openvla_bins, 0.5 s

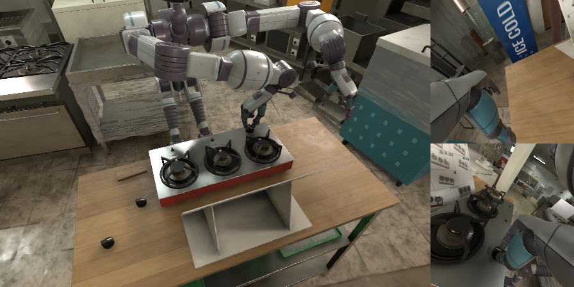R 155 -80 1099, -5 74 67, -96 16 -24, 0, tips 22 46 152, 24 74 154, 9 55 79. L 517 -145 1070, 2 71 70, -55 -57 60, 68, tips 22 2 153, 21 -118 154, 9 -54 93. Base. Camera 817, -2 -71 -70

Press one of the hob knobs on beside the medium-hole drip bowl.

128 128 128 127 129 128 0 128 128 128 128 128 128 128 128 128 128 128 128 128 128 128 146 128 128 128 128 128 128 128 128 128 128 128 128
